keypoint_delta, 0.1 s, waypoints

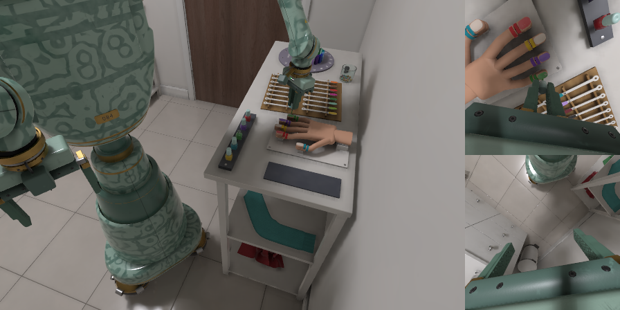R -312 427 292, 0 100 0, 81 0 59, 110. L 211 594 814, 0 100 1, -50 0 87, 15. Base. Camera 1486, 0 72 69, 100 0 0

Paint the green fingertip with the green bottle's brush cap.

R500500500 L498511499504499493496499506 B500500500
